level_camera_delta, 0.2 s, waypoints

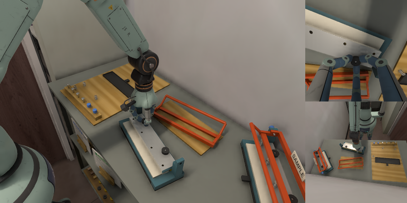R -16 546 564, 2 100 -1, -29 2 96, 18, tips 0 -18 146, 14 9 146, -14 9 146. Base. Camera 614, 2 63 78, 100 -3 0

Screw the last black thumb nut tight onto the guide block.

R500500500501559500486t500515493i485489491m517487489 B500500500
